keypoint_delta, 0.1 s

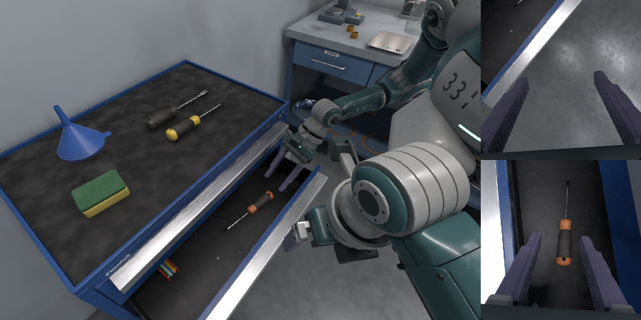R 94 571 438, -49 83 -26, -63 -13 77, 47. L 114 377 168, -3 97 25, 99 0 14, 80. Camera 724, -1 74 67, 100 1 0

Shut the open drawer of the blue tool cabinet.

R505501497499498498500499498 L500500500
